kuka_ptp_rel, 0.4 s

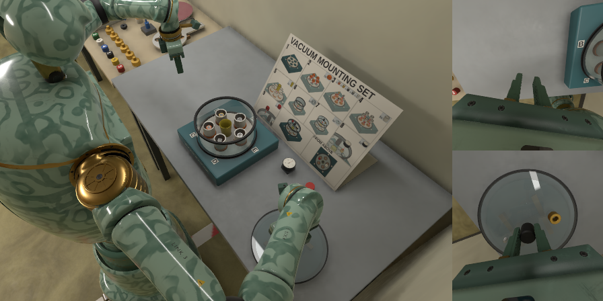R joints 106 86 -116 115 -124 87 -77, 375 -438 50, 0 -1 -100, 99 -13 0, 27. L joints 86 52 -72 120 131 -126 91, 430 225 165, 1 0 -100, -33 -95 -1, 23. Torso joints 297. Base. Camera 122 -597 842, 29 51 -81, 83 -56 -6

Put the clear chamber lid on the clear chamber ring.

R: PTP_REL {A1 1.69, A2 1.18, A3 1.77, A4 1.42, A5 -0.53, A6 3.96, A7 -1.16}
R: GRIP(17.5)
L: PTP_REL {A1 -0.04, A2 0.17, A3 0.06, A4 0.18, A5 -0.01, A6 0.05, A7 -0.02}
